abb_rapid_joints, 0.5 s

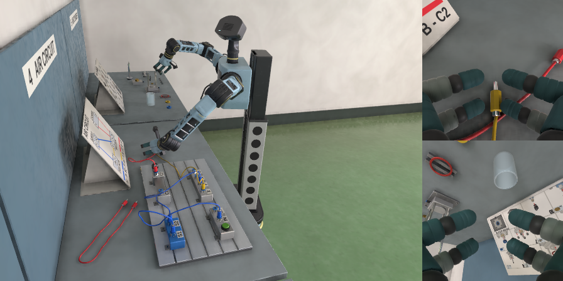R joints 112 70 -94 120 75 -95 -12, 488 -327 1043, 43 -25 -87, 52 86 0, 29, tips 19 -23 109, 19 23 109, -19 23 109, -19 -23 109. L joints -41 111 -7 99 30 38 135, 471 338 842, 53 -68 -50, -79 -61 0, 16, tips 19 16 109, 19 -16 109, -19 -16 108, -19 16 108. Torso joints 642. Base. Camera 255 1720 1586, -5 -89 -45, -100 4 4
T_ROB_R: MoveAbsJ [111.8,70.2,-94.1,119.9,75.1,-94.9,-12.2], vmax, fine, tool0;
T_ROB_R: g_MoveTo 29.4;
T_ROB_R: Set_thumb [18.6,-22.8,109.0];
T_ROB_R: Set_index [18.6,22.8,108.9];
T_ROB_R: Set_middle [-18.6,22.9,109.3];
T_ROB_R: Set_ring [-18.6,-23.3,109.4];
T_ROB_L: MoveAbsJ [-40.9,111.1,-7.5,99.1,30.4,37.9,134.5], vmax, fine, tool0;
T_ROB_L: g_MoveTo 15.9;
T_ROB_L: Set_thumb [18.6,16.4,109.0];
T_ROB_L: Set_index [18.6,-15.7,108.5];
T_ROB_L: Set_middle [-18.6,-16.0,108.3];
T_ROB_L: Set_ring [-18.6,16.5,108.2];
Set_torso [642.4];
Set_base [0.0,0.0,0.0];

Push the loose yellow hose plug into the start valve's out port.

T_ROB_R: g_MoveTo 29.1;
T_ROB_R: Set_thumb [18.6,-22.8,108.9];
T_ROB_R: Set_index [18.6,22.7,108.7];
T_ROB_R: Set_ring [-18.6,-23.4,109.3];
T_ROB_L: MoveAbsJ [-49.0,112.0,-0.7,94.0,30.9,40.2,135.2], vmax, fine, tool0;
T_ROB_L: g_MoveTo 17.4;
T_ROB_L: Set_thumb [18.6,16.6,109.6];
T_ROB_L: Set_index [18.6,-17.1,109.5];
T_ROB_L: Set_middle [-18.6,-17.5,109.3];
T_ROB_L: Set_ring [-18.6,17.1,109.0];
Set_base [-0.1,-0.1,0.0];
